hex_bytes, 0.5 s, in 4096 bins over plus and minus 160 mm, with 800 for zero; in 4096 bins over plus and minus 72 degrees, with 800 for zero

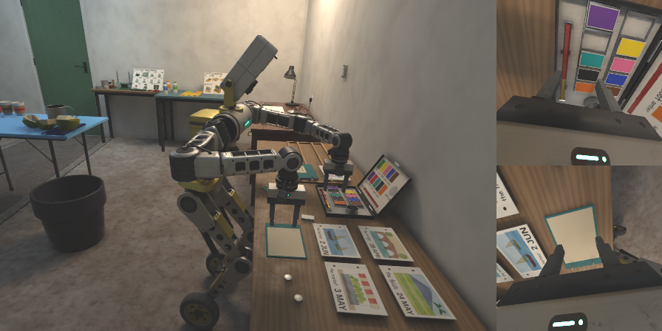R 129 499 770, 0 100 0, -100 0 5, 60. L 383 536 1090, 1 100 0, 99 -1 -11, 65. Base. Camera 596, 2 38 93, 100 -4 0

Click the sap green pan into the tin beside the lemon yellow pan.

8008008008008008007528C02C078E80B803A21698800800800
